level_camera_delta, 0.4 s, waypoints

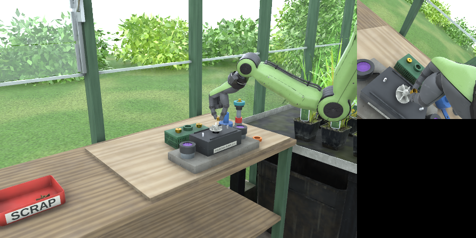R 141 329 1045, 0 100 0, -71 0 70, 1, tips 15 35 124, 17 58 125, 7 44 64, -10 41 57. Base. Camera 486, -1 31 95, 100 2 0

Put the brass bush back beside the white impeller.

R492496493500496500499t501514495i501485494m500500499r500500500
